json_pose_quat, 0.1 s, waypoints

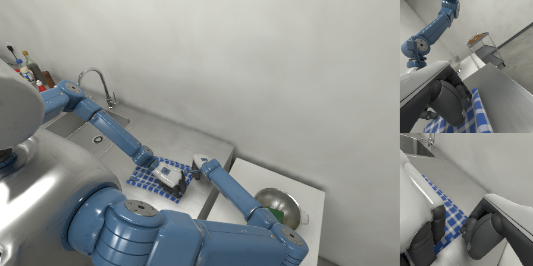R 625 -122 77, -7 20 -98, 87 50 4, 0, tips 30 62 114, 26 61 174, 9 62 106, -14 57 94, -31 55 85. L 465 -108 83, -1 -34 -94, 0 94 -34, 0, tips 30 -63 114, 25 -67 177, 9 -62 105, -15 -58 94, -31 -55 85. Camera -10 -437 1149, 63 29 -72, 45 -89 3
{"right": {"position": [0.625, -0.122, 0.077], "rotation": [0.083, -0.497, -0.861, -0.069], "gripper": 0.000, "thumb": [0.030, 0.062, 0.114], "index": [0.026, 0.061, 0.174], "middle": [0.009, 0.062, 0.106], "ring": [-0.014, 0.057, 0.094], "little": [-0.031, 0.055, 0.085]}, "left": {"position": [0.465, -0.108, 0.083], "rotation": [0.004, 0.001, -0.985, 0.175], "gripper": 0.000, "thumb": [0.030, -0.063, 0.114], "index": [0.025, -0.067, 0.177], "middle": [0.009, -0.062, 0.105], "ring": [-0.015, -0.058, 0.094], "little": [-0.031, -0.055, 0.085]}}

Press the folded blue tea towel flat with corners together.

{"right": {"position": [0.626, -0.123, 0.076], "rotation": [0.084, -0.494, -0.863, -0.069], "thumb": [0.030, 0.063, 0.114], "middle": [0.009, 0.061, 0.106]}, "left": {"thumb": [0.031, -0.063, 0.114], "index": [0.024, -0.068, 0.177], "little": [-0.031, -0.055, 0.084]}}
